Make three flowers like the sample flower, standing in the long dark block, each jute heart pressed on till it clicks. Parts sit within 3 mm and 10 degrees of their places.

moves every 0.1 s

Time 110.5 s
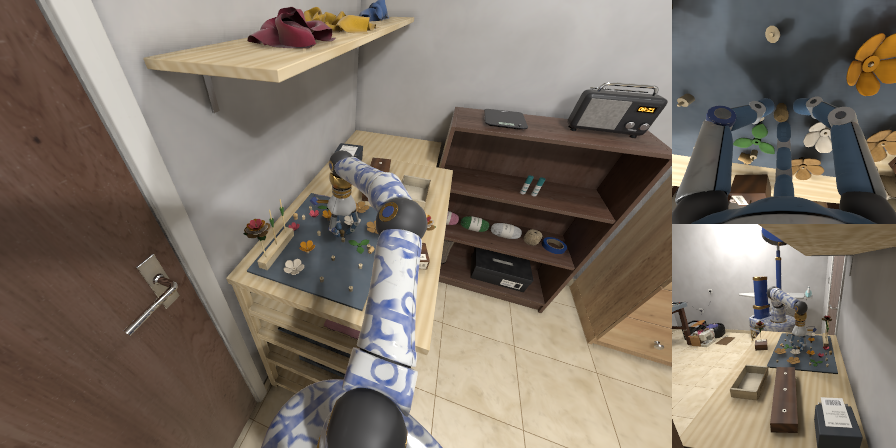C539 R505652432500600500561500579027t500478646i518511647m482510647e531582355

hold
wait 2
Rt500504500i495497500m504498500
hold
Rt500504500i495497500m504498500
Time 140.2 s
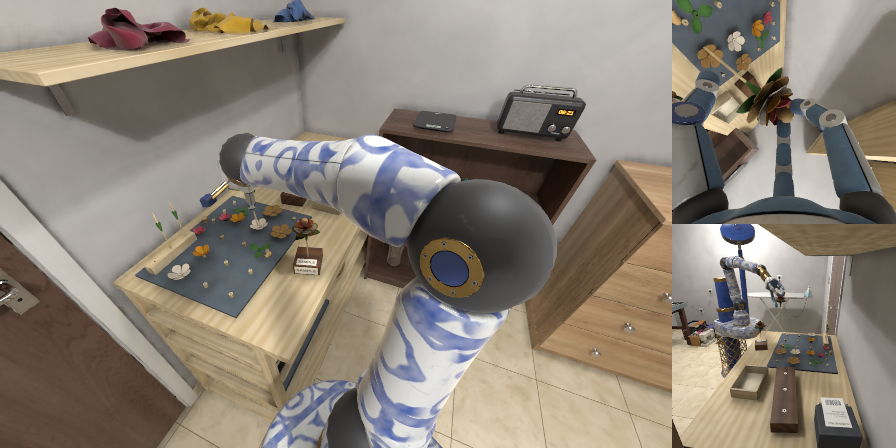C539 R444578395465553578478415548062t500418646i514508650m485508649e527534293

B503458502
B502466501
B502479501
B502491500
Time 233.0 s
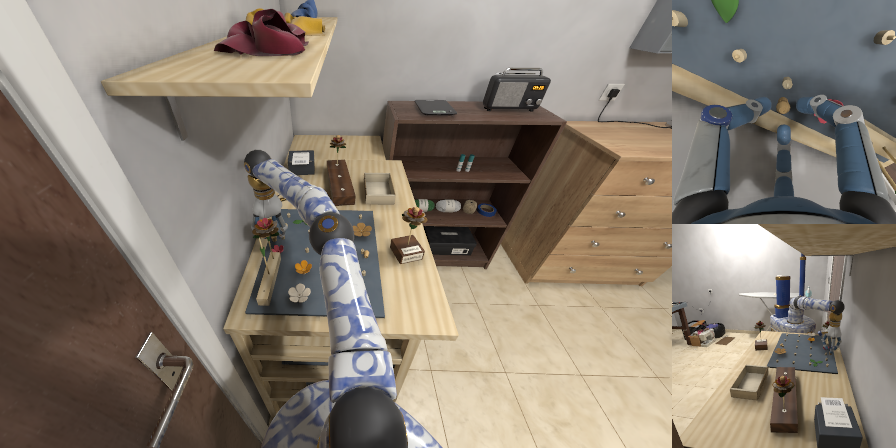C539 R447648425500600500497500400033t500475646i520512646m479512645e497596362

R499511500t500499501i501501501m499500501
R500507500m496502502e502498499
R500504500t500494502e500495499
Rm497502501
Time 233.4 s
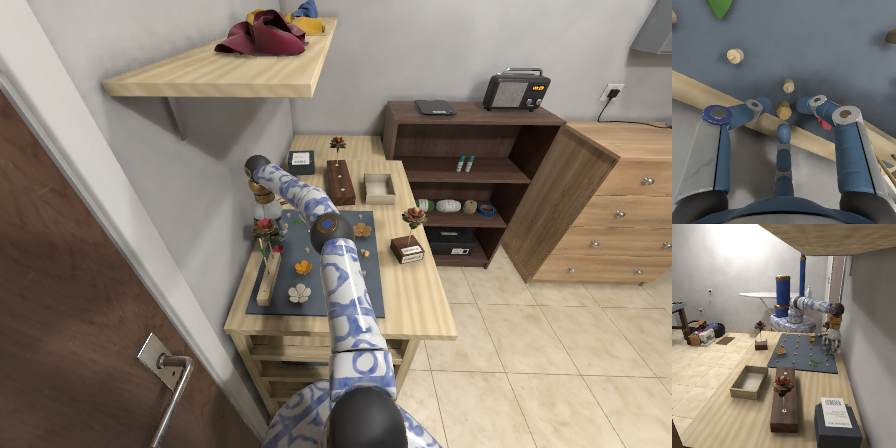C539 R447651425500600500497500400034t500474647i521512647m479512646e498597362

hold
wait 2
R500500500t500504500i495497500m504498500
R501500500
Rt500504500i495497500m504498500
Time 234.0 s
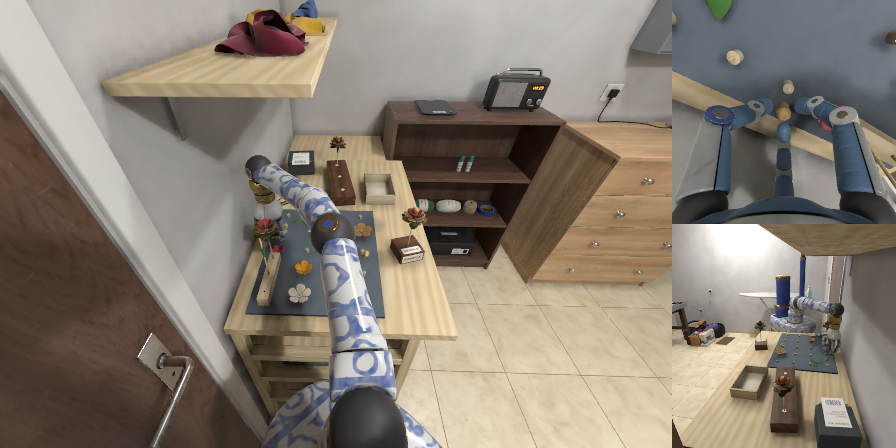C539 R448652425500600500497500400029t500477646i518511647m481511647e498596362

Rt500504500i495497500m504498500
R500500500t500504500i495497500m504498500
Rt500504500i495497499m504498500
Rt500504500i495497499m504497500
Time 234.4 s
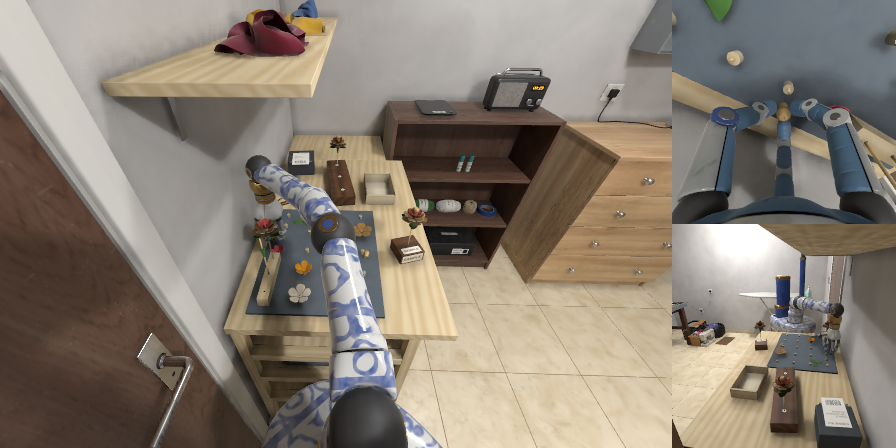C539 R448652425500600500497500400018t500482646i513508647m485509647e498596362

Rt500504500i495497500m504497500
Rt500504500m504497500
Rt500501499i498498498m503498498
Rt500504497i493496495m507496495
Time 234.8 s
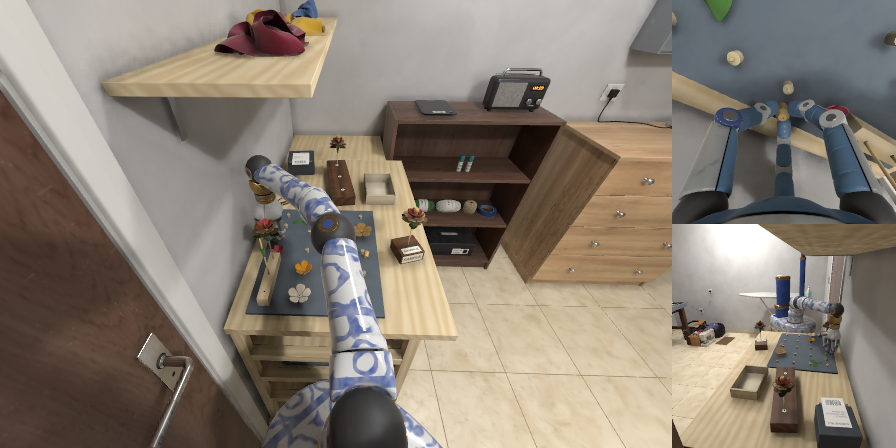C539 R448652425500600500497500400014t500483647i511506647m486508647e498596362

Rt500505497
Ri494497497m506497497
hold
hold
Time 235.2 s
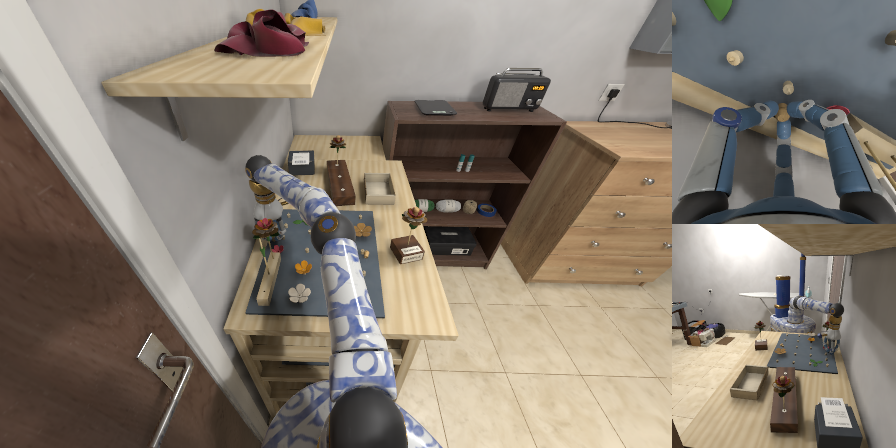C539 R448652425500600500497500400013t500484646i511506646m487507646e498597362

R500498500
R500497500
R500494500
R500492500500501500500
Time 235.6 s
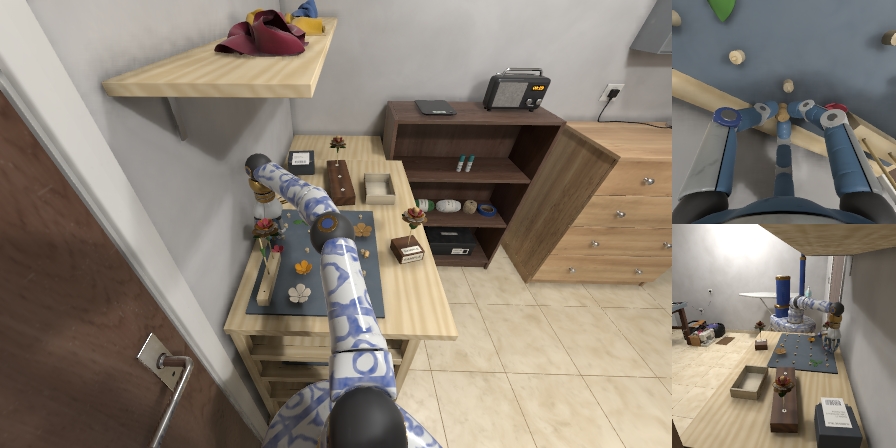C539 R447650425500600500497500400013t500484646i511506646m487508646e498596362

R502487500500502500500
R503482500500505500500
R504477499500510500500
R505474498500515500500
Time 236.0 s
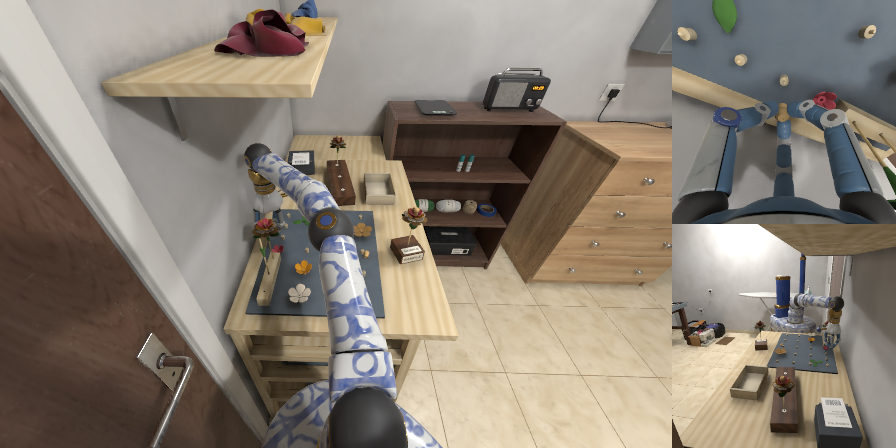C539 R448643425500600500489500401013t500484646i511506646m487508646e497593361

R505474498500518499500
R504474497500519499500
R503474496500519500500
R504474495500519500500
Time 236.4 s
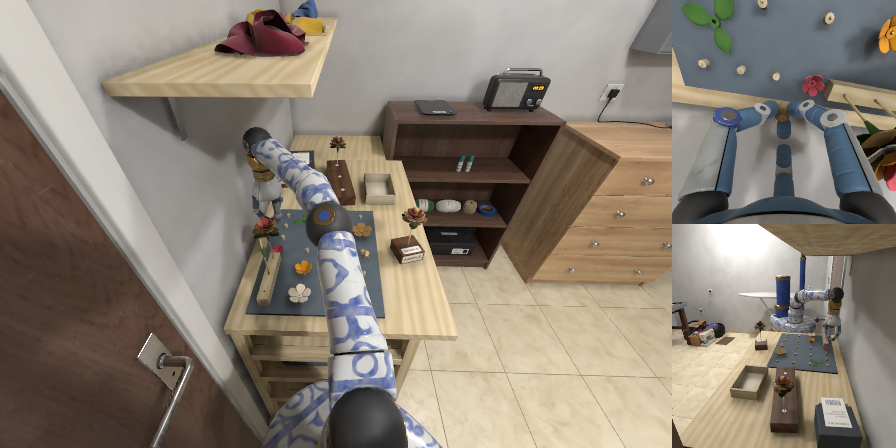C539 R450632423500600500462500407013t500484646i511506646m487508646e496587359

R503474494501519500500
R502474493501519500500
R502475492500520500500
R502475490500520500500
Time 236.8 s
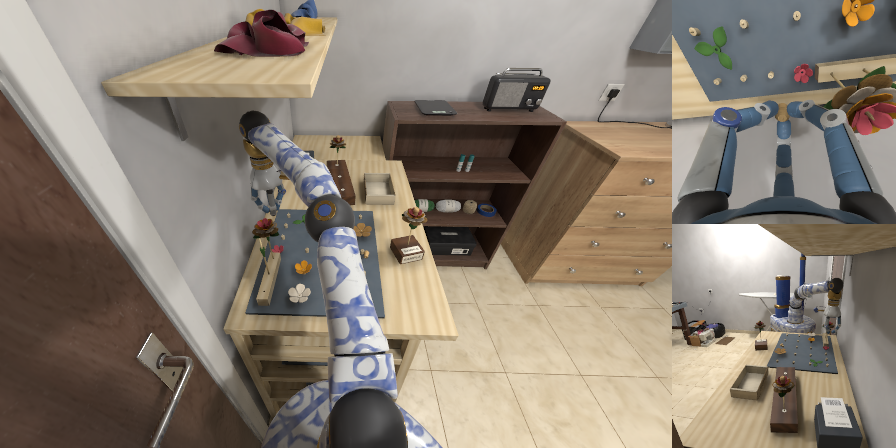C539 R451620420500600501434500425013t500484646i511506646m487508646e497582357

R500476488500519499500
R500477487499519499500
R499478486499519500500
R499480484500519500500
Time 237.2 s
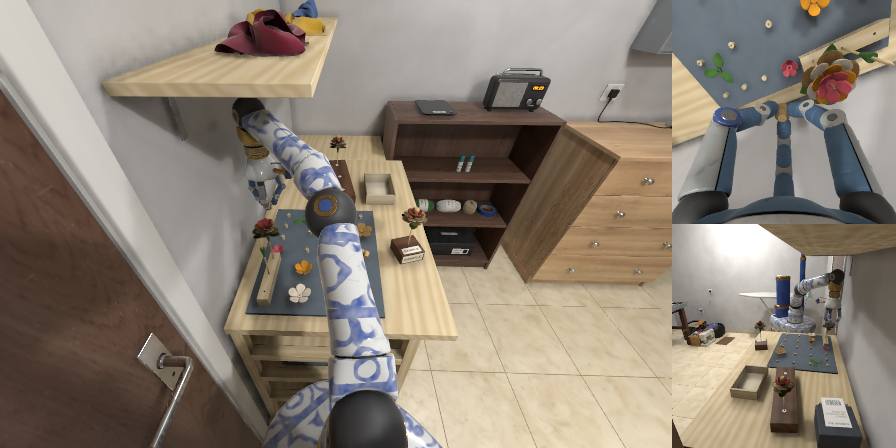C539 R451610414500600500416500446013t500484646i511506646m487508646e497576354

R498482481500519500500
R495485479500519500500
R495491477500519500500
R495497477500518500500
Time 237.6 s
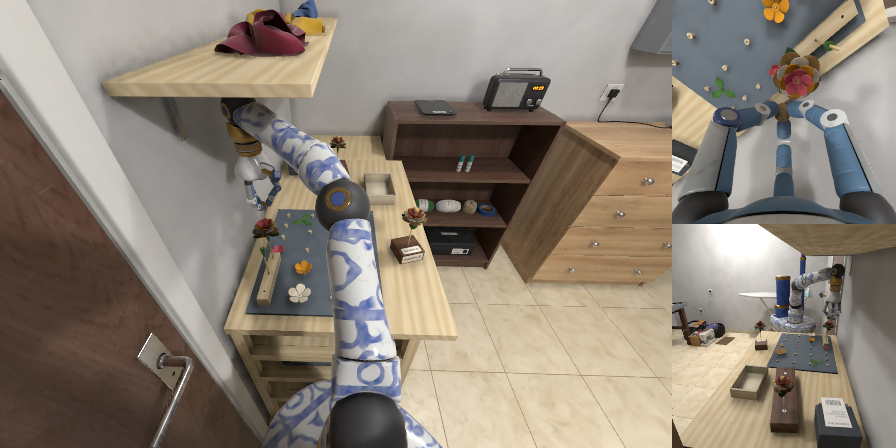C539 R449605405500600501404501472013t500484646i511506646m487508646e502570351

R496503484499512500500
R497507491499506500500
R499507497
R500503499i494497496m505496497
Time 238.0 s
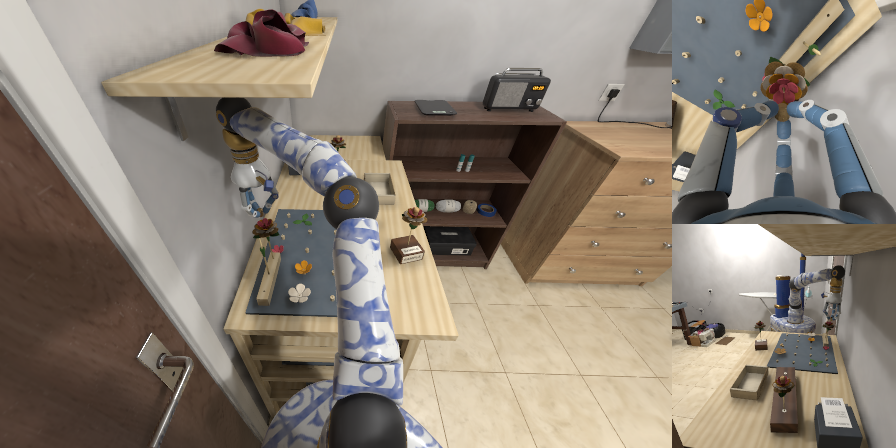C539 R448607401501600500402501481013t500484646i511506646m487508646e506568350

R500501500
hold
hold
R502501497
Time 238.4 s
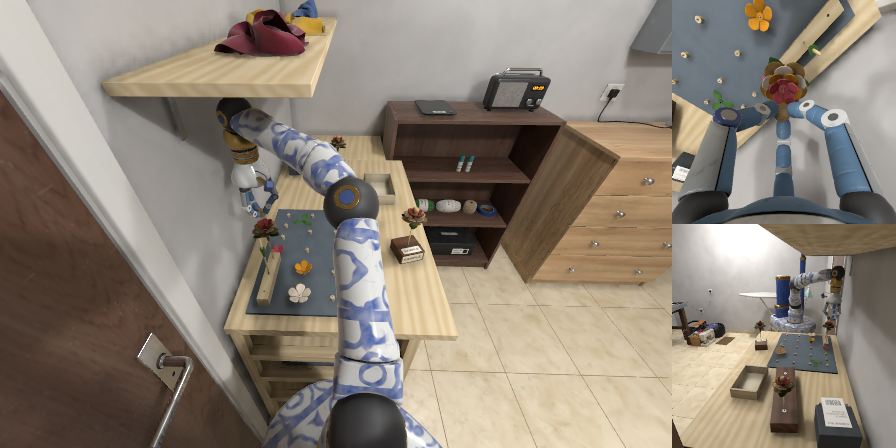C539 R448607401500600500402500480013t500484646i511506645m487507646e506568350

R504502495
R505502494
R503502495
R502503496500500501500
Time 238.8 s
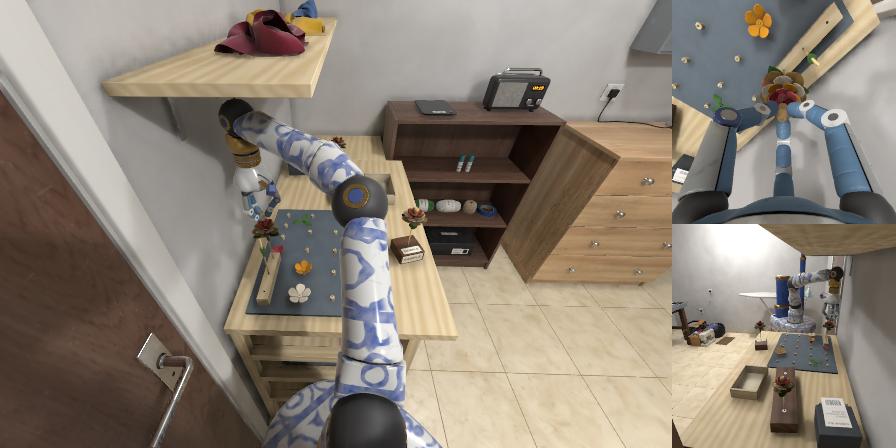C539 R450609399500600500402500480013t500484646i511506645m487507646e510567349

R503503497
R503503498
R501504499
R500505500
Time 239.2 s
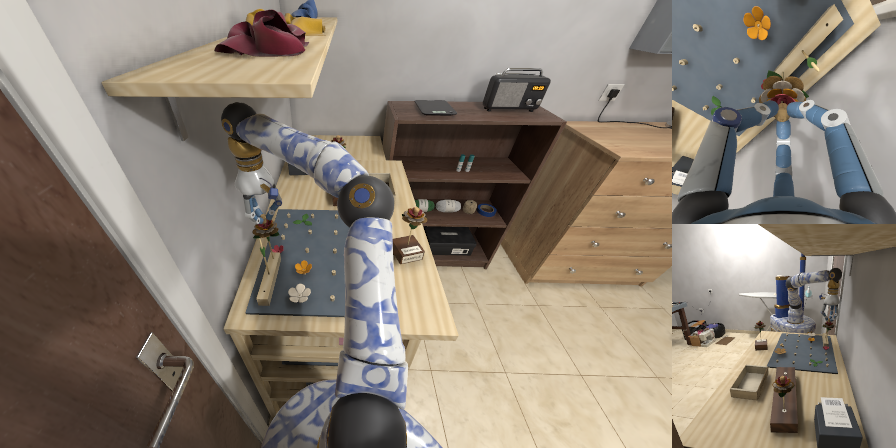C539 R450610398500600500402500480013t500484646i511506645m487507646e512567349

R500505500
R500505500
R500505500
hold
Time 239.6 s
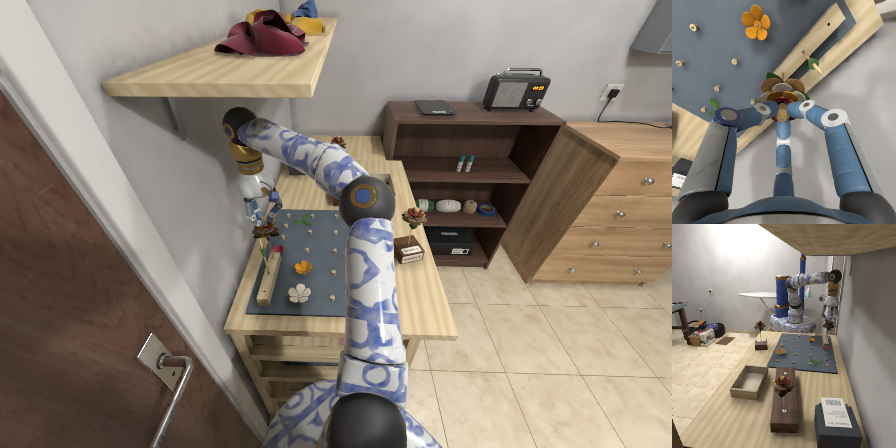C539 R450613398500600500402500480013t500484646i511506645m487507646e513567349

hold
hold
Rt500502499i497498499m503498499
R500499500t500499500i499500500m501500500
Ri501500500m499500500
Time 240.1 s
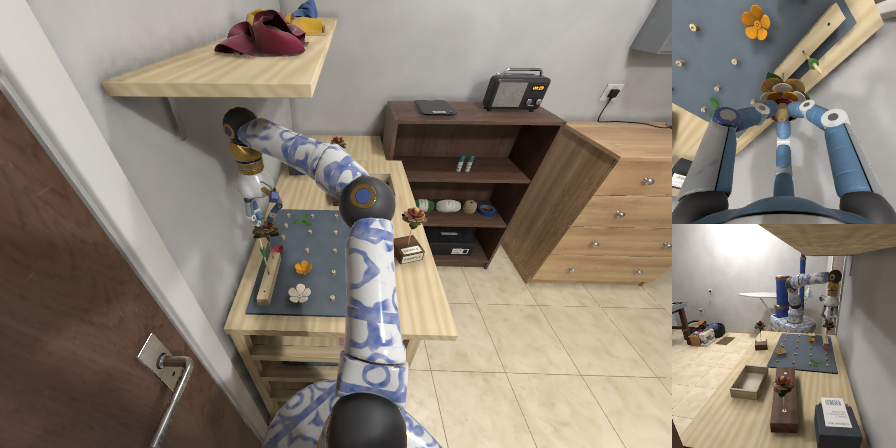C539 R450612398500600500402500481015t500483646i511507646m486507646e513567349

Rt500499500i501501500m498501500
Rt500498500i502501500
hold
Rt500499500i503502500m499501500
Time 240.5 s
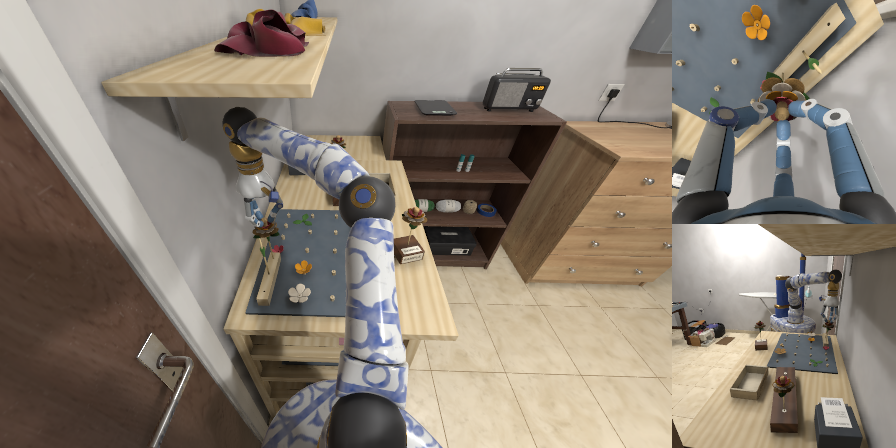C539 R450612398500600500402500481019t500481646i513508646m484508646e513567349

Ri503502500m499501500
R501499500i503502500m499501500
R501498500
R500498500
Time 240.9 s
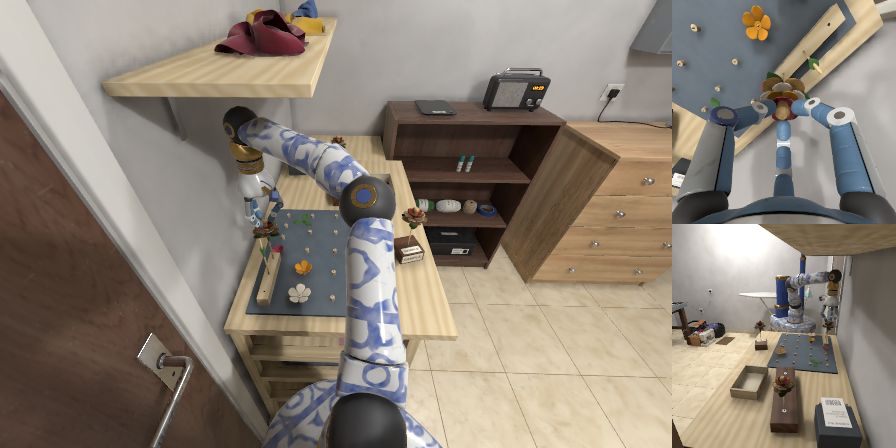C539 R450612398500600500402500481022t500481646i516510646m483509646e513567349

Rt500499500
R500499499
Ri501500500
hold
hold
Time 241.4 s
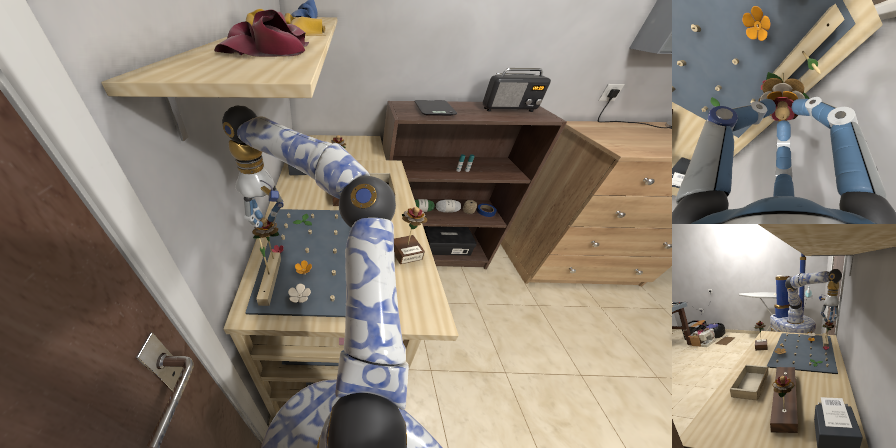C539 R450612398500600500402500481023t500480646i517510646m483509646e513567349

R500500502t500504500i497498500m504498500
R499500503
Rt500504500m504498500
Rt500504500i497498500m504498500
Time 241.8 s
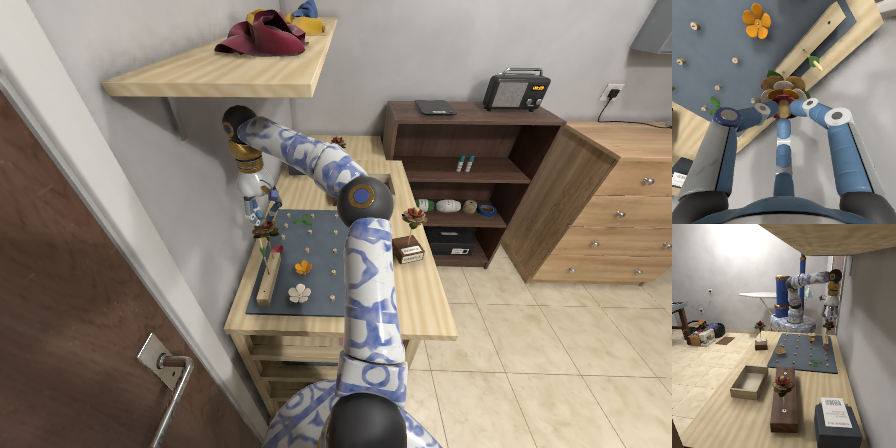C539 R450612399500600500402500481016t500484646i514508646m487507647e512567350

R501500500t500504500i497498500m504498500
R500501500t500502500i497498500m504498500
R500502500t500503499i495498498m506497497
R500504500t500511494i485492491m515491490
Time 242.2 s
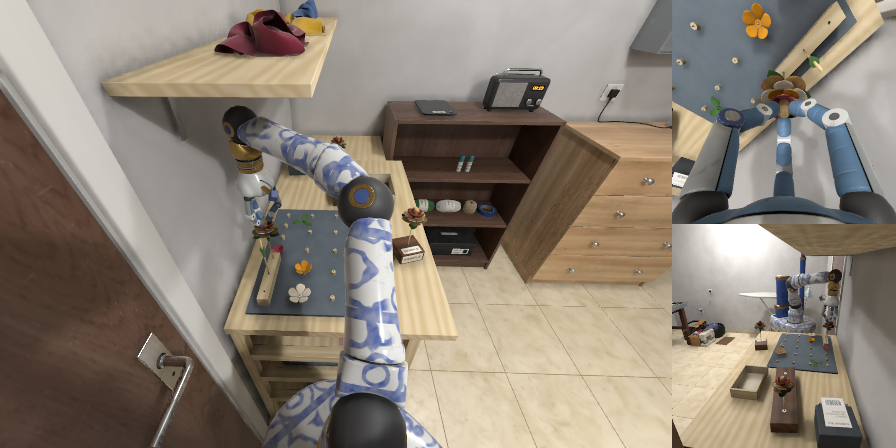C539 R450612399500600500402500480012t500486647i513507646m489507647e512567350

R500507500t500519489i477487483m523486482
R500509500t500520488i476486482m525486481
R501511500t500515492i481489488m519489487
R501514500t500510494i486492492m514492491
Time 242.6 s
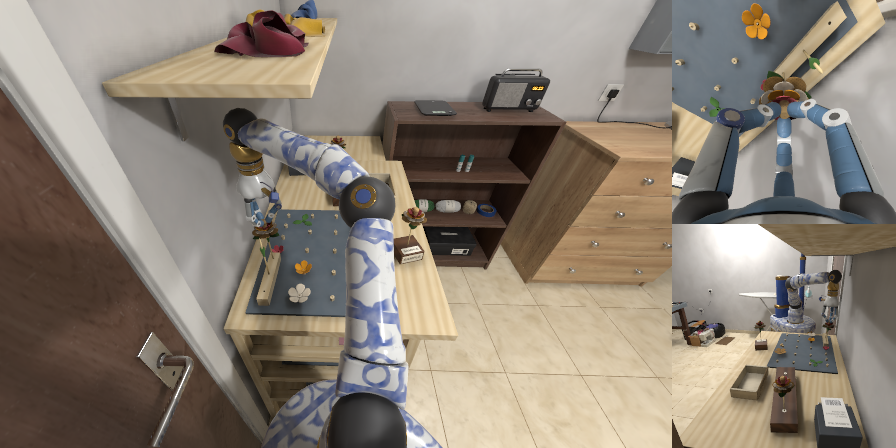C539 R450613399499600501402500480010t500487645i512507645m490506645e513567350

R500515501t500506497i492495496m509494495
R500516502t500505498i493496497m508495496
R500516502
Rt500507497i491495496m511494495
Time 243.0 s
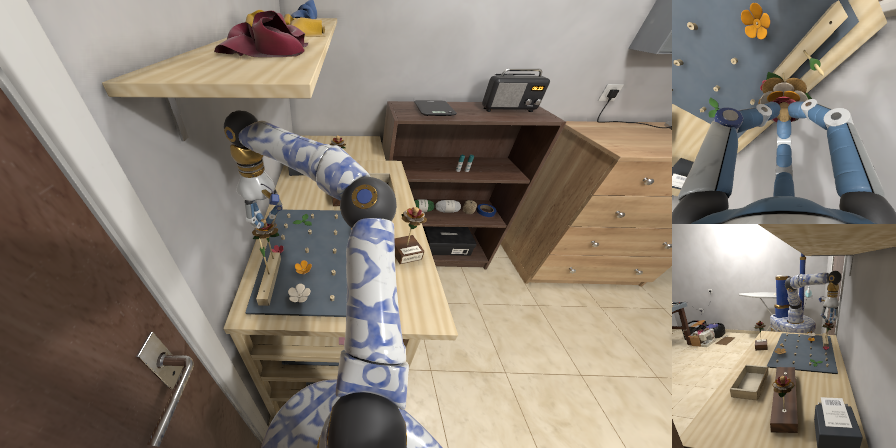C539 R450614399499600501402499481011t500487645i512507644m488507645e513568350

R500514501t500508497i490494496m512493494
Rt500509497i489493496m513492494
Rt500509497i488493495m514491493
Rt500510496i487492494m515491492
Rt500511495i486491493m516490491
Ri485491492m517490490
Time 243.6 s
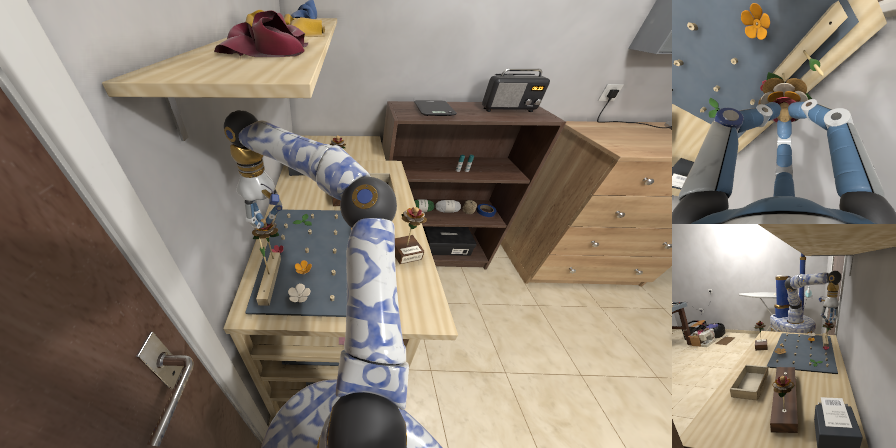C539 R450614399499600501402499481011t500487645i512507644m489507645e513568350

Rt500512494i484490491m518489489
hold
R500510502t500514493i482489490m520488488
R499506502
R499503502t500515492i480488488m522487486
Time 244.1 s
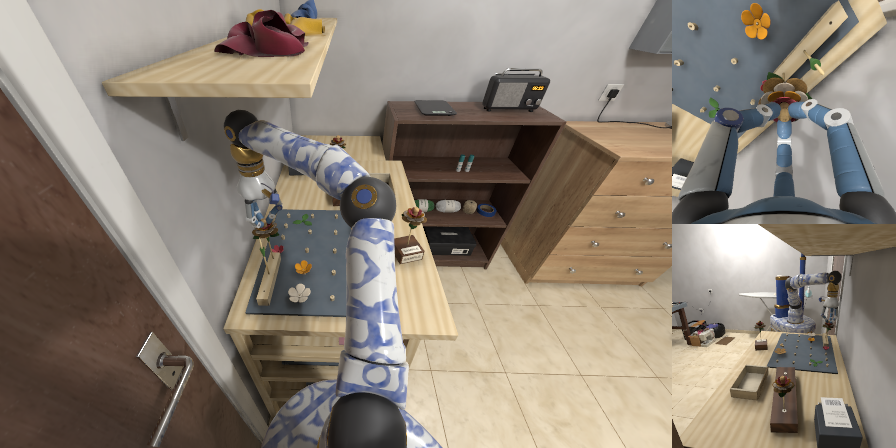C539 R450614399500600500402500480011t500487645i512507644m489507645e513568350

R500500501
R500498500t500517491i478487486m523486484
R500496500t500518490i477487485m524486483
R500496500t500519489i476487484m525486482
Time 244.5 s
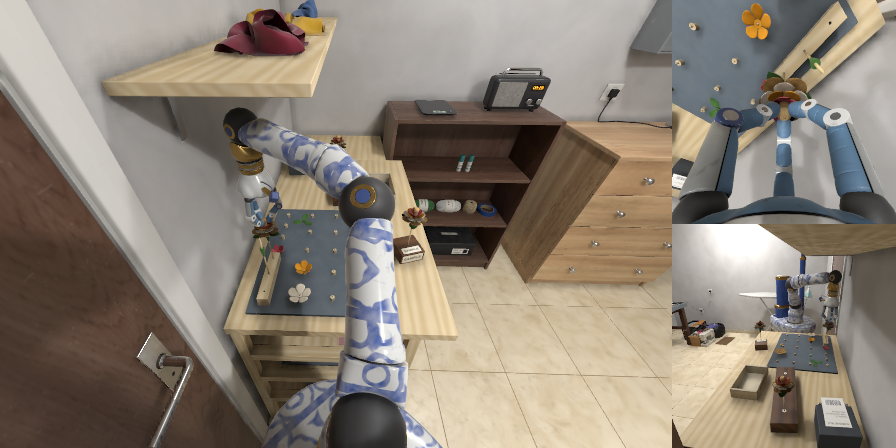C539 R450612399500600500402500481011t500487645i512507645m489506646e513567350

R500496500
hold
hold
hold
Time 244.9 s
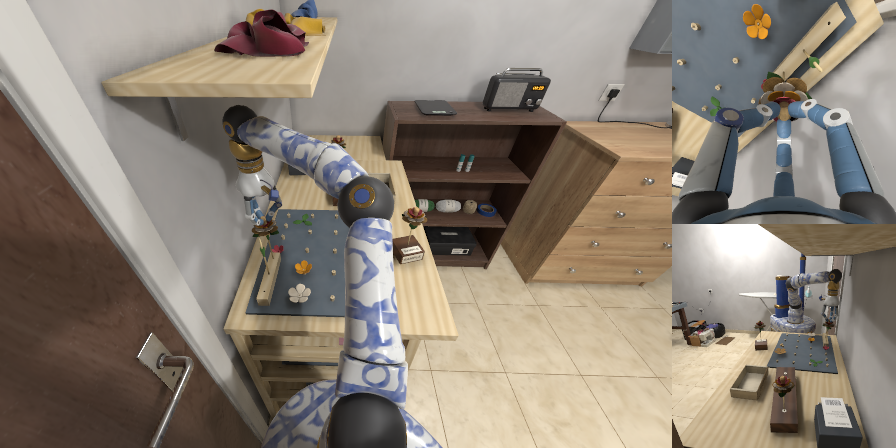C539 R450612399500600500402500480011t500487645i512507645m489507646e512567349

R500502500
R500504500
R500504500
hold
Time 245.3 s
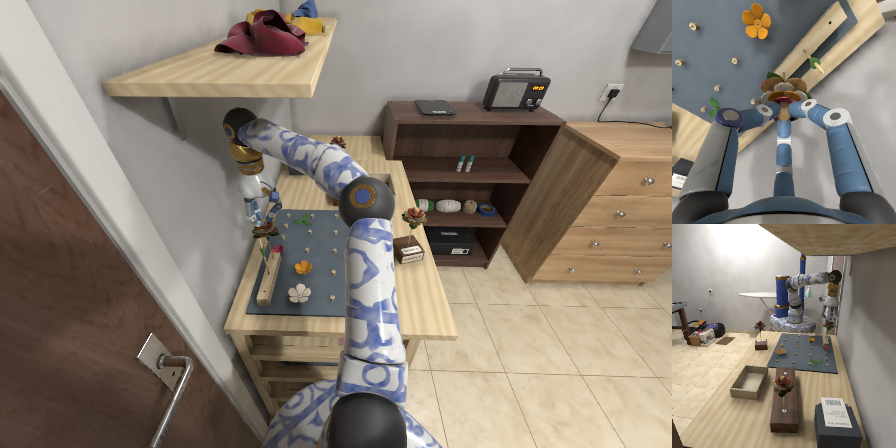C539 R450613399500600500402500481011t500487645i512507645m489507646e513568350

R500501500
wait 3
R500499500t500510495i487493493m513492492
R500498500t500499500i499500500m501500500
R500497500i501500500m499500500
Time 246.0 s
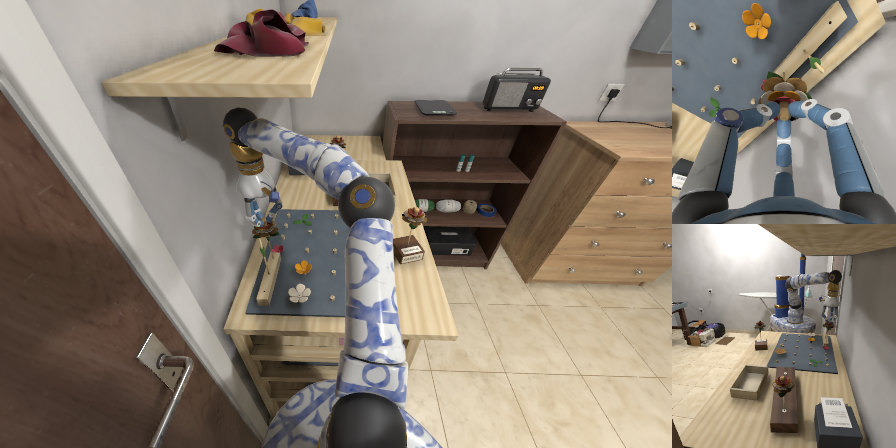C539 R450613399500600500402500481013t500486645i513507645m488507646e513568350

R500496500t500499500i501501500m499501500
R500494500500501502500t500499499i501501499m499501499
R501493500501504504500t500498500i502501500m498501500
R502491499502507508500t500490501i509505501m491506500
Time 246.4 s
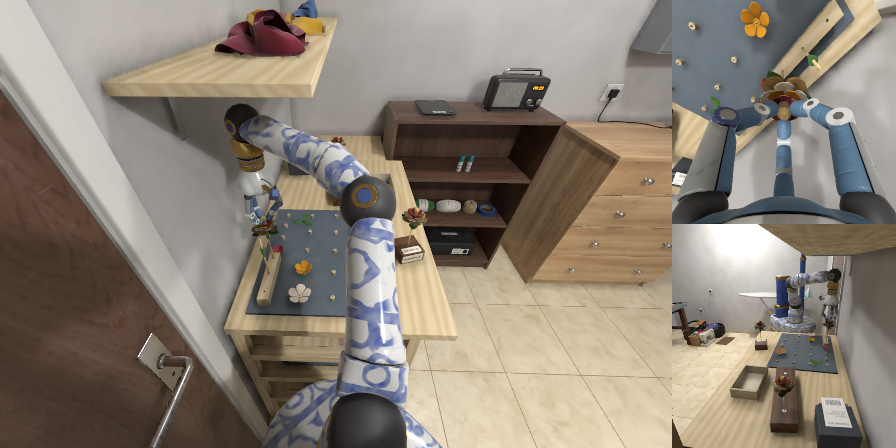C539 R450611399498600500402498482016t500484645i514508645m486508646e514567349

R502489498503509511500t500488501i510506501m490506500
R504492498504511513500t500491501i508504501m492505500
R505496497504512514500
R505498496503512515500
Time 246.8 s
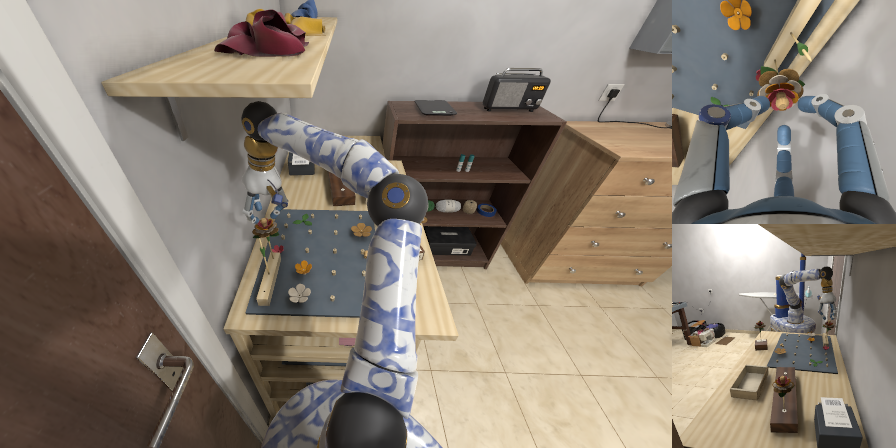C539 R451607398480598508402480498039t500473646i524513646m477514646e526563344

R505500495503511515500
R505501496504511515500
R505500496504512515500
R505500495503512515500
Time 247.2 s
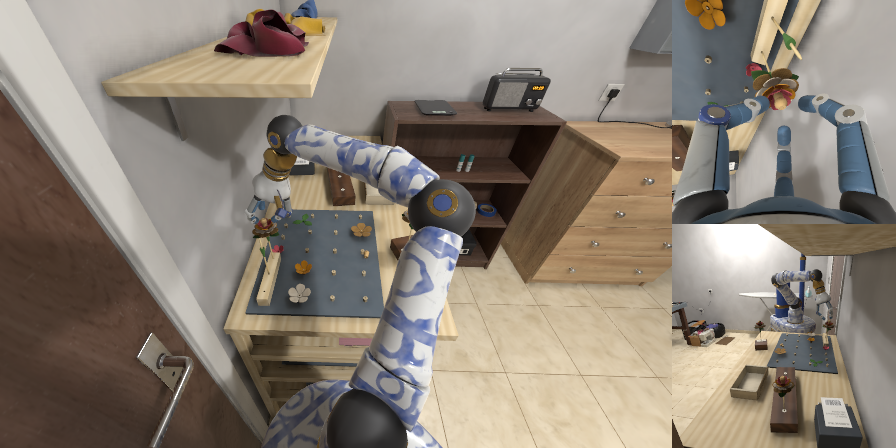C539 R453607397462590519410459512039t500472647i524513646m476514646e541562337

R505500495503511515500
R505501496503511514500
R504501496503512514500
R504501495504512515500
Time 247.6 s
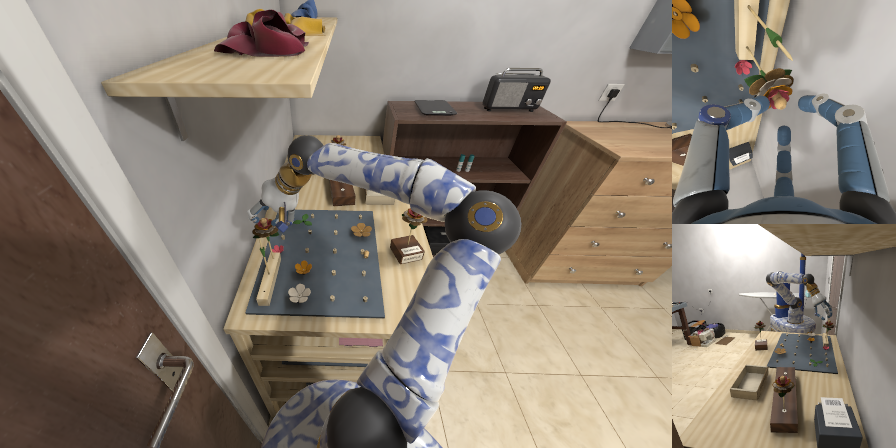C539 R454608395448580531423441525040t500472647i524513646m476514646e553561328

R505501495504511515500
R504500495504511514500
R504501496503512514500
R504501496504512514500
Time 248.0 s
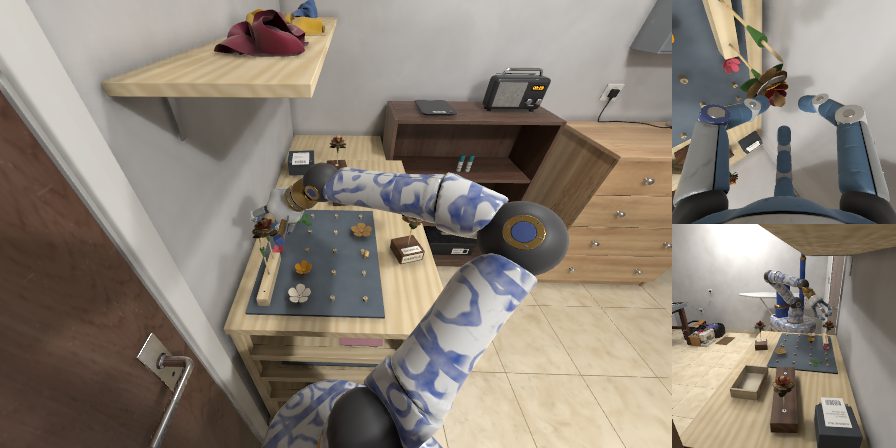C539 R456608394439565546443425533040t500472647i524513646m476514646e558557317

R504500496504511514500
R502500496502508511500
R501501498501504506500
R501501500501502503500
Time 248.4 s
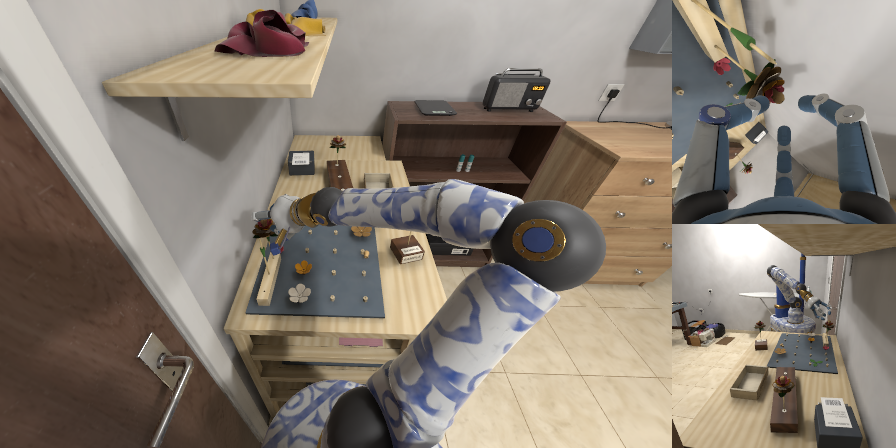C539 R457608393437554555459416535040t500472647i524513646m476514646e554549306

hold
R500499500500500500500
hold
hold
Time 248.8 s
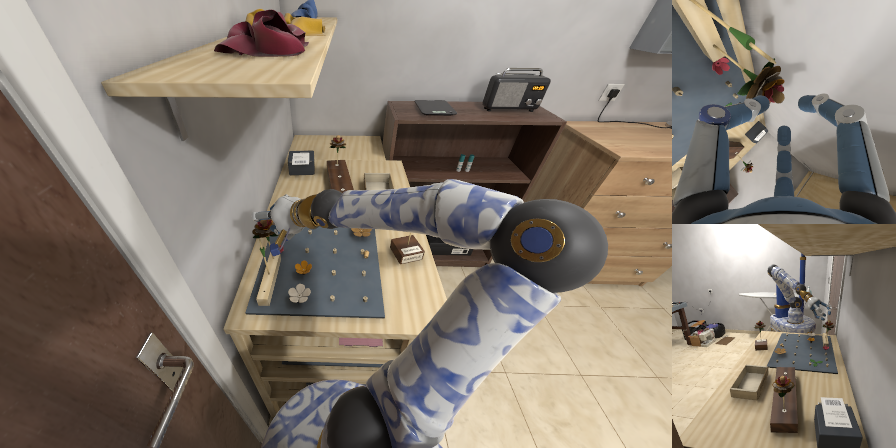C539 R457608392436553556460415535040t500472647i524513646m476514646e553548305

Rt500487500i499500500m501499500
Rt500476502
Rt500475501
Rt500477499
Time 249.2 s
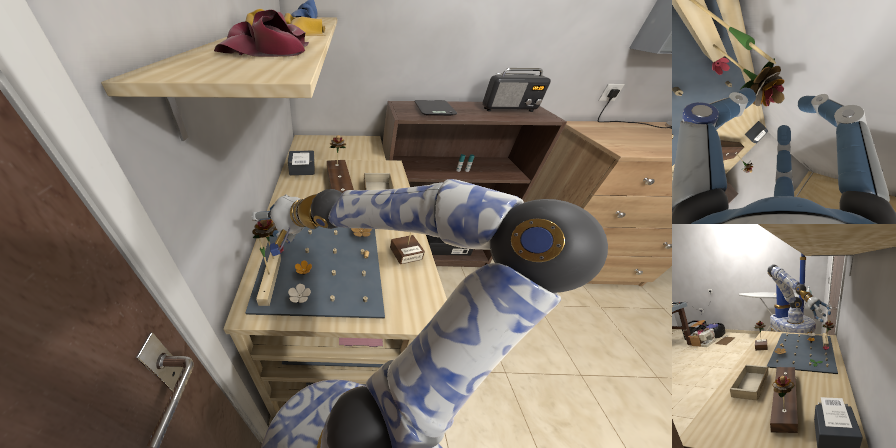C539 R457608393436553556460415535050t500455648i523513646m477513646e553548306

Rt500483499
Rt500488500
Rt500492500
Rt500493500
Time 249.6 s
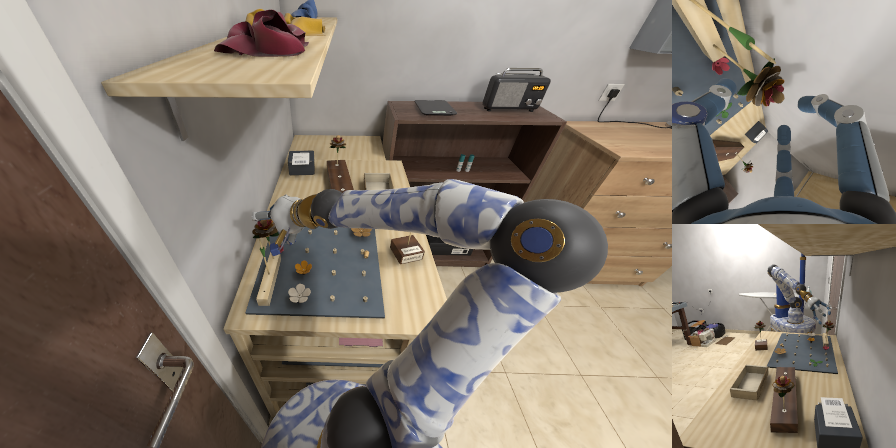C539 R457608393436553556460415535064t500433648i523513646m477513646e553548306

Rt500493500
Rt500493499
Rt500493499
Rt500493499
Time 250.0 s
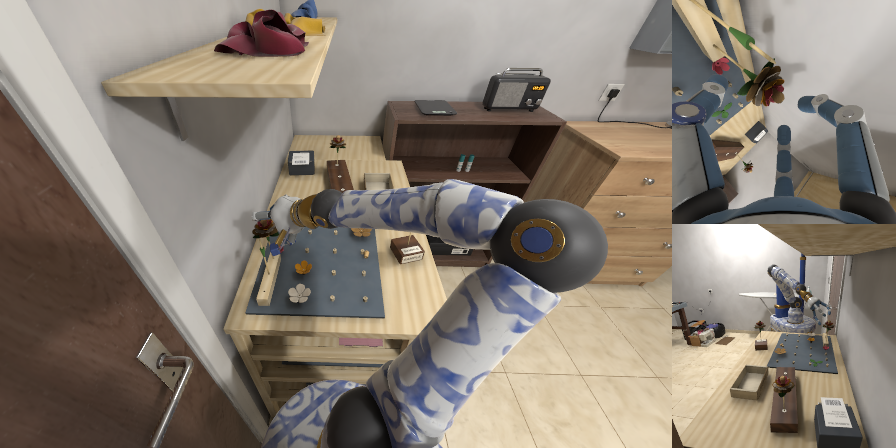C539 R457608393436553556460415535070t500424647i523513646m477513646e553548306

R500501500t500498500
R498504503t500498500
R495507506t500497499
R492512509t500497499
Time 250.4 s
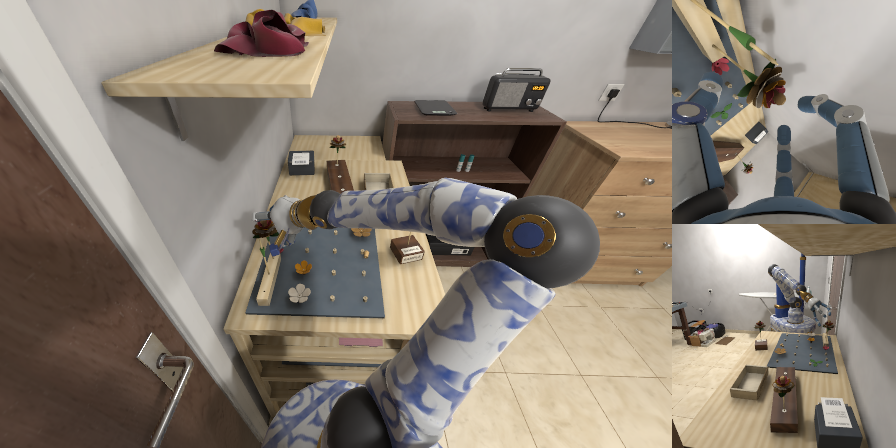C539 R456610394436553556460415535073t500420646i523513646m477513646e551548307

R491515510t500497499
R492514509
R495509506t500499500
R497505503
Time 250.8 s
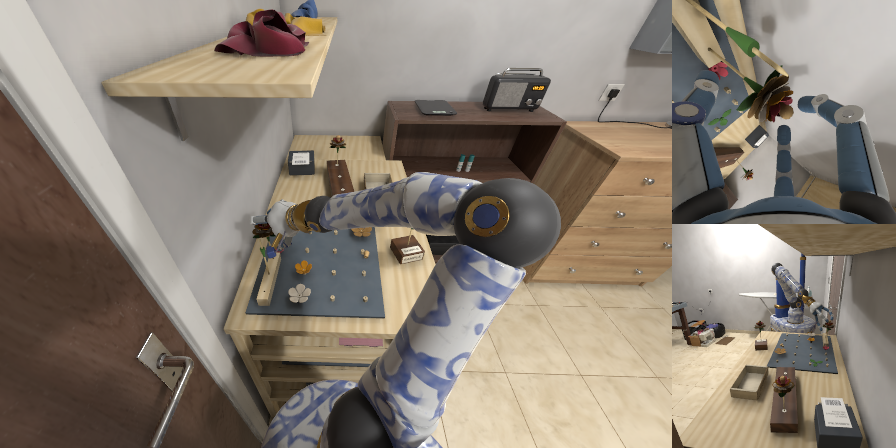C539 R453615398436553556460415535075t500417645i523513646m477513646e544545311

R499502502
R499501501
R500500500
hold
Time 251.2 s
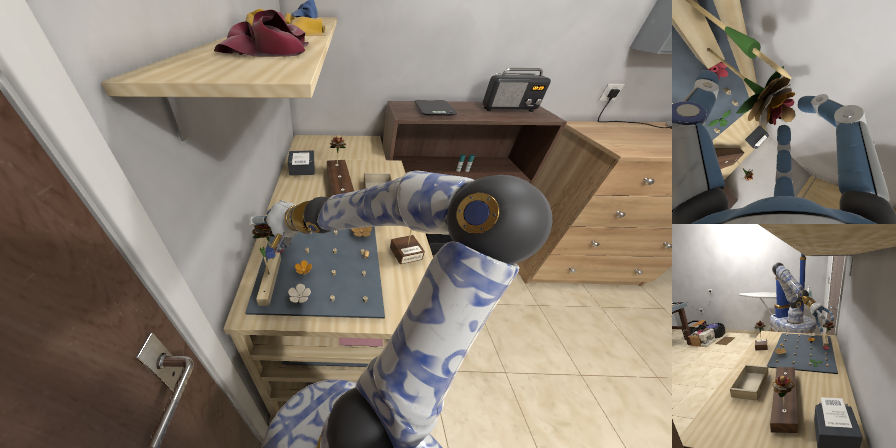C539 R452616398436553556460415535075t500417646i523513646m477513646e542545312

hold
Ri497499501m502499501
hold
Rm502499501
Ri498498501m502499501
Ri498498501m503498501
Ri498498500
